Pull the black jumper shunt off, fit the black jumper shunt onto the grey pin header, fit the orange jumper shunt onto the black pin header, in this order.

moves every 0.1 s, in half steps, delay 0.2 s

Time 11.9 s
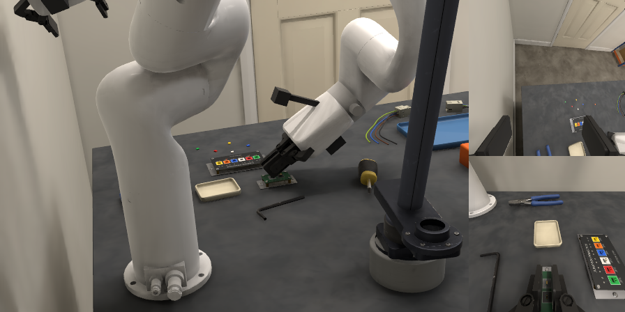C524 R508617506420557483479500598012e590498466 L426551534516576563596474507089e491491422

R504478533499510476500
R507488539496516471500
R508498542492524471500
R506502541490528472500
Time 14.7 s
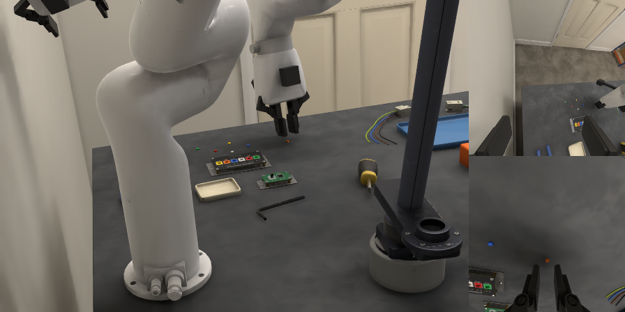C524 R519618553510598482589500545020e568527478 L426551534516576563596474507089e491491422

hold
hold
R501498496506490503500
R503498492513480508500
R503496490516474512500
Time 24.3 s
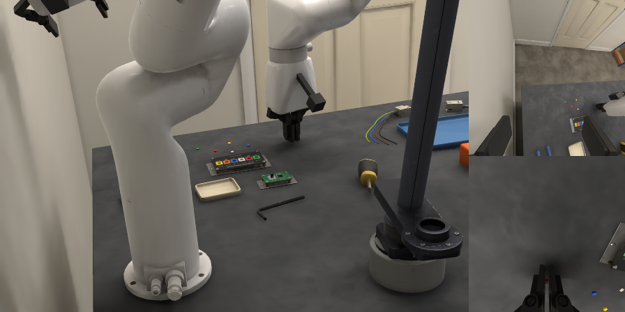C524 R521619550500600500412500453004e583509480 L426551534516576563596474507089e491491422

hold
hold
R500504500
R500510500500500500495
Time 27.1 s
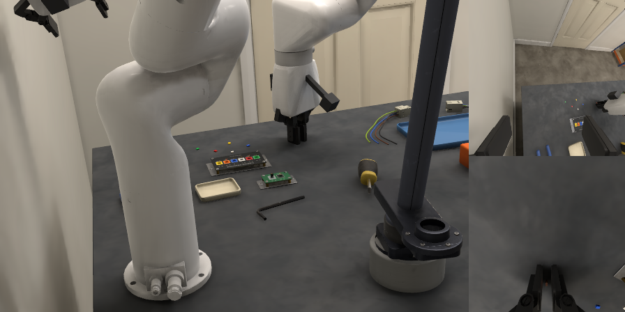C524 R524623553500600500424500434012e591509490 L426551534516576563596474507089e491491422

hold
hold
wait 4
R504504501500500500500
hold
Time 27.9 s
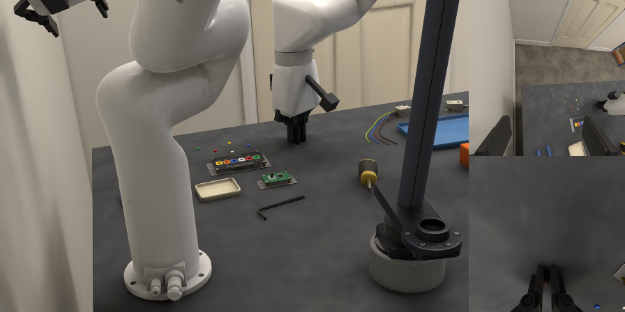C524 R523623553500600500425500434007e591509490 L426551534516576563596474507089e491491422

hold
hold
hold
R502490500
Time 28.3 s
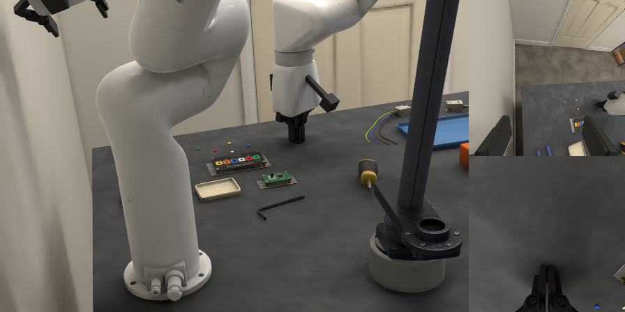C524 R523623553500600500425500434002e591509490 L426551534516576563596474507089e491491422

R502478500e516492504
R500464502
R500466502
R498478498
hold
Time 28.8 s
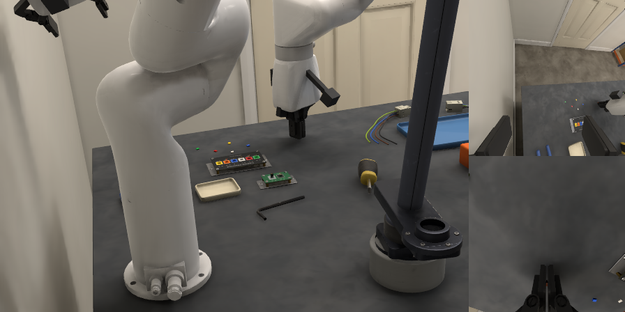C524 R524619553500600501425500434002e593507490 L426551534516576563596474507089e491491422

hold
hold
R500476502
R500452502
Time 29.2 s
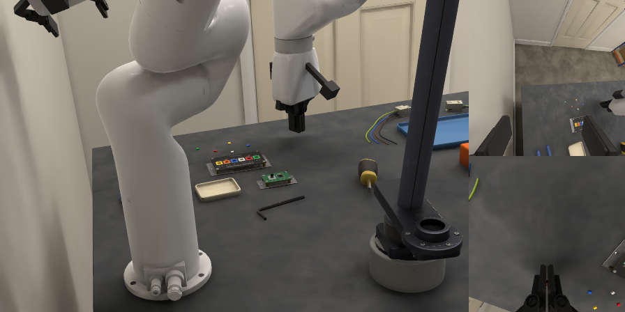C524 R524616553500600500425500434002e594506490 L426551534516576563596474507089e491491422

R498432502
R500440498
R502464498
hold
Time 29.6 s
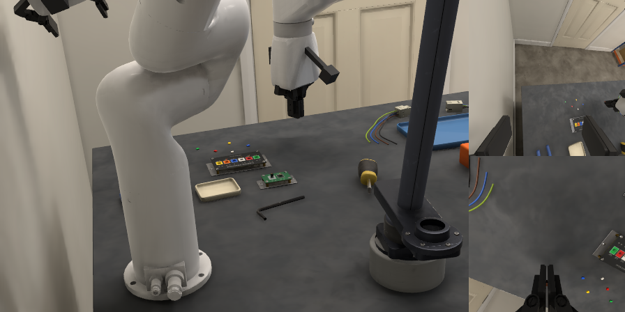C524 R524607553500600500425500434002e596504488 L426551534516576563596474507089e491491422

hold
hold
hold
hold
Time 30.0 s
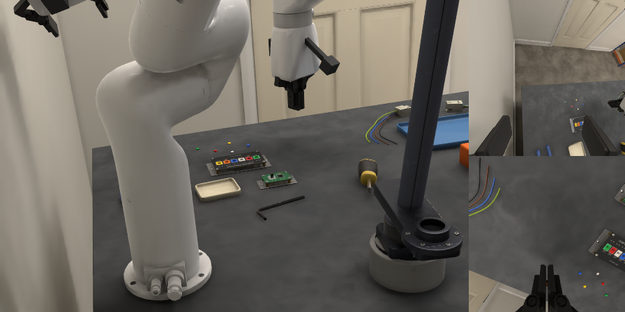C524 R524604553500600500425500434002e597502487 L426551534516576563596474507089e491491422

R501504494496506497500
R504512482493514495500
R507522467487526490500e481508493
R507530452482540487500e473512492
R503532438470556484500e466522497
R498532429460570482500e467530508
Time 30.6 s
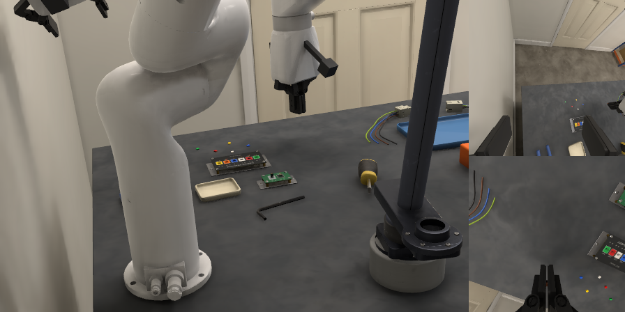C524 R525606550503600496419500441002e596503487 L426551534516576563596474507089e491491422

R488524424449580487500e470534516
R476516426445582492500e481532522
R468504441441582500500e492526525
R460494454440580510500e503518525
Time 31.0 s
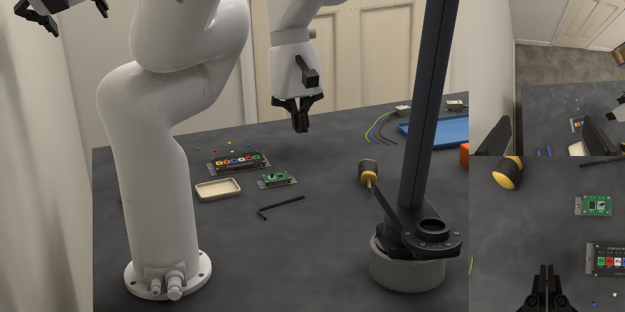C524 R524612536505595469402500482002e589508487 L426551534516576563596474507089e491491422

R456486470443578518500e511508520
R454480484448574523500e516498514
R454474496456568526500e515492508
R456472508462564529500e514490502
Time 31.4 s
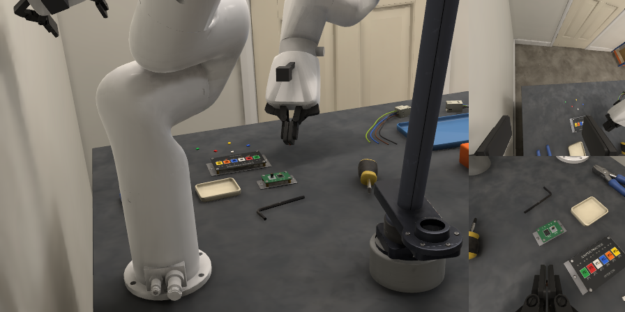C524 R517612526477576439407500536002e589511491 L426551534516576563596474507089e491491422

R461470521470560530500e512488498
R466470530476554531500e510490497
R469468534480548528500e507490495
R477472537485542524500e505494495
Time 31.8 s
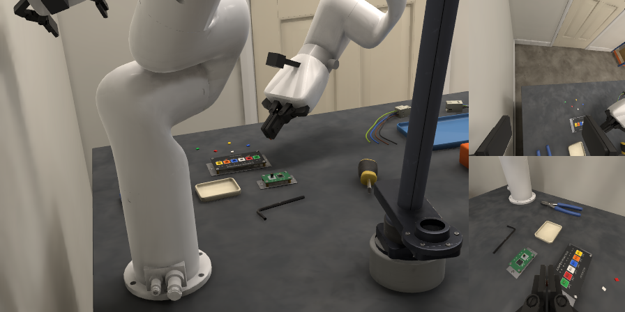C524 R508607527439552440431501572002e591510492 L426551534516576563596473507089e491491422

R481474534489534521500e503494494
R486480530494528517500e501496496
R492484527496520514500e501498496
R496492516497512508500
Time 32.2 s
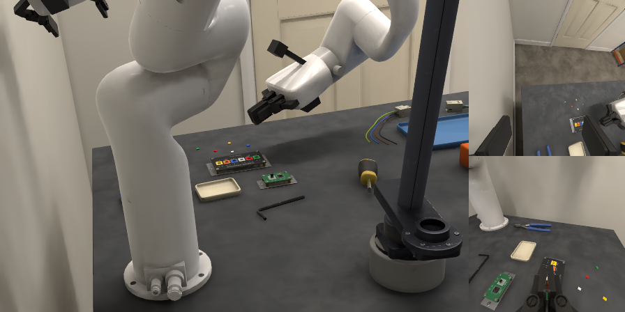C524 R503601533417534456454501589002e592509491 L426551534516576563596473507089e491491422

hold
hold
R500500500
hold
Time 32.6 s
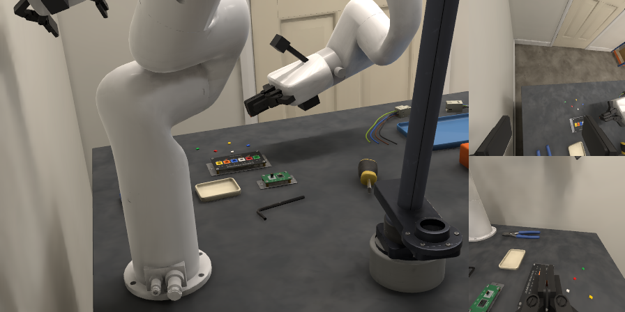C524 R502599537411528464462500593002e592508491 L426551534516576563596474507089e491491422

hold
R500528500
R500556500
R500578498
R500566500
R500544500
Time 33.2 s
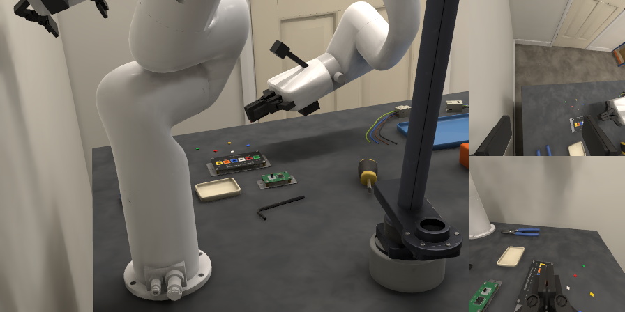C524 R502604537411528463462500593002e590511493 L426551534516576563596474507089e491491422

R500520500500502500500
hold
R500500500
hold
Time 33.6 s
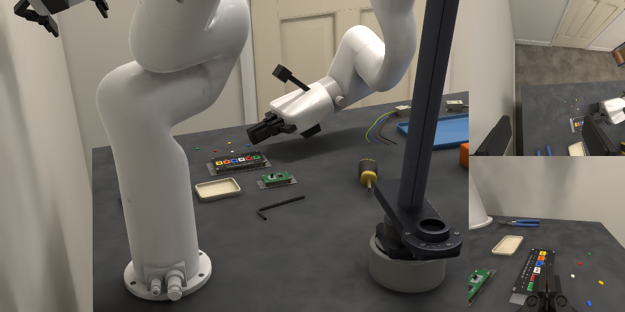C524 R502613537411527464463500593002e588517496 L426551534516576563596474507089e491491422

hold
hold
R496500499503500490500
R492502497507502481500
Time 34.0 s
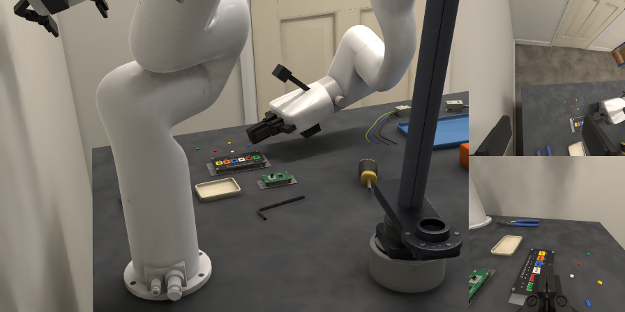C524 R502613537411527464463500593002e588516496 L426551534516576563596474507089e491491422

R485500494510502471500
R486506496511504465500
R484504496511504463500
R484504496511506461500
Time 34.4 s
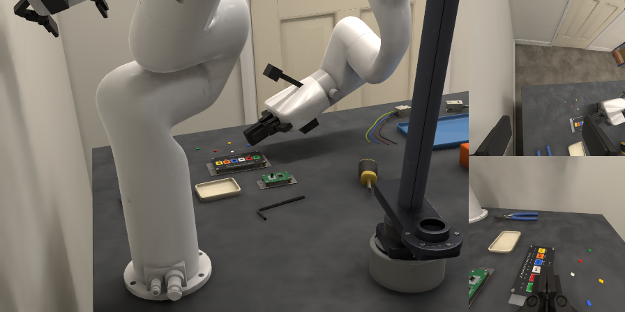C524 R500614536415541467464501593002e587514492 L426551534516576563596474507089e491491422

R484504496512506459500
R484504496514506459500e478490453
R484504496513504461500e476496454
R485504494511504461500e474502456
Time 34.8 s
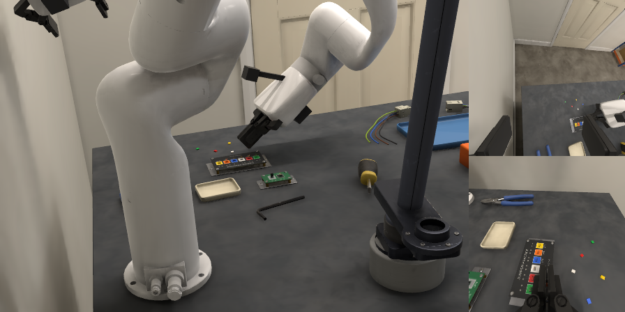C524 R497615536428564473468503595002e585510484 L426551534516576563596474507089e491491422

R486504496511504461500
R484504496513504461500
R484504496513504461500
R484504496511504461500
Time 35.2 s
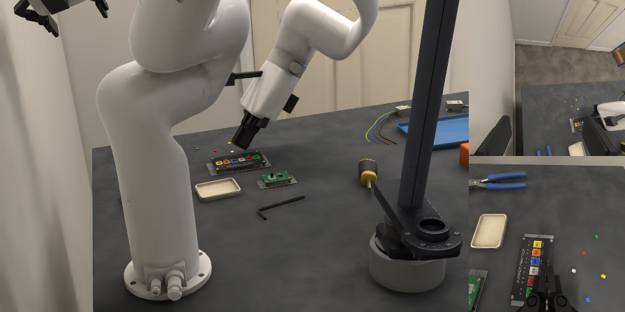C524 R494616535446582481471503596002e580510476 L426551534516576563596474507089e491491422

R486502496511506461500
R489504494511506461500
R485502494513504461500
R486502496513504461500
